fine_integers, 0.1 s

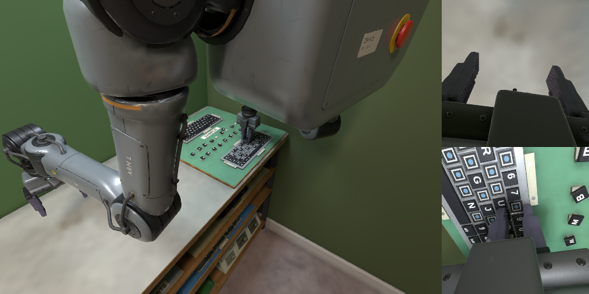R 393 -312 36, 0 0 -100, 97 23 0, 22. L 433 409 104, 0 0 -100, 0 -100 0, 94. Base. Camera -187 342 606, 62 -53 -58, -65 -76 0
39255,-31228,3599,19466,24648,-8,2205,43347,40893,10410,-31411,-1,-1,9400,0,0,0

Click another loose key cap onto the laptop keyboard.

39071,-31307,2599,19488,24635,-13,2184,43334,40863,10410,-31415,0,3,9400,-2,7,-3
